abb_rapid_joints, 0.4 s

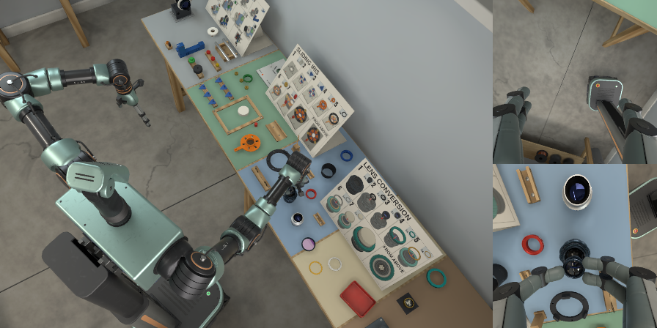R joints 40 -3 65 -2 -104 -148, 617 -212 85, 1 0 -100, -86 51 -1, 23, tips 0 -22 130, 12 18 131, -12 17 131. L joints -6 105 120 -80 77 -61, 396 423 274, 0 0 -100, 0 -100 0, 126, tips 0 75 145, 12 -74 147, -12 -74 147. Torso joints 804. Base. Camera -9 -473 1535, 36 29 -88, 65 -76 1
T_ROB_R: MoveAbsJ [40.2,-2.9,64.7,-2.2,-104.4,-148.2], vmax, fine, tool0;
T_ROB_R: g_MoveTo 22.9;
T_ROB_R: Set_thumb [0.0,-22.4,130.0];
T_ROB_R: Set_index [11.5,18.0,131.1];
T_ROB_R: Set_middle [-11.5,17.3,131.0];
T_ROB_L: MoveAbsJ [-6.0,105.1,119.5,-79.8,77.3,-60.8], vmax, fine, tool0;
T_ROB_L: g_MoveTo 126.1;
T_ROB_L: Set_thumb [0.0,75.1,145.4];
T_ROB_L: Set_index [11.5,-74.1,146.5];
T_ROB_L: Set_middle [-11.5,-74.1,146.5];
Set_torso [804.5];
Set_base [0.0,0.0,0.0];

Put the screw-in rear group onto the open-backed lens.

T_ROB_R: MoveAbsJ [40.6,-2.8,62.8,-1.9,-103.6,-149.4], vmax, fine, tool0;
T_ROB_R: g_MoveTo 8.3;
T_ROB_R: Set_thumb [0.0,-14.4,126.0];
T_ROB_R: Set_index [11.5,12.0,129.1];
T_ROB_R: Set_middle [-11.5,10.3,128.0];
T_ROB_L: MoveAbsJ [-6.1,105.1,119.5,-79.8,77.3,-60.8], vmax, fine, tool0;
